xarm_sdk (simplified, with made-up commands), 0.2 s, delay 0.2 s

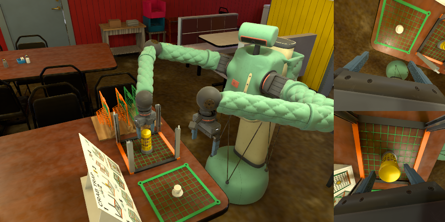R 861 -5 126, 0 0 -100, -99 -17 0, 78. L 800 375 286, 0 0 -100, 0 -100 0, 110. Camera 1337 916 903, -47 -71 -53, -84 55 0
right.set_servo_cartesian([861.3, -5.3, 126.4, -180.0, 0.0, -80.2])
right.set_gripper_position(603)
left.set_servo_cartesian([799.6, 375.2, 286.4, 180.0, 0.2, 0.0])
left.set_gripper_position(850)

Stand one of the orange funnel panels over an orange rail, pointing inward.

right.set_servo_cartesian([859.6, -37.5, 209.2, -179.9, -0.1, -81.7])
left.set_servo_cartesian([799.1, 375.2, 286.9, 180.1, 0.1, 0.1])
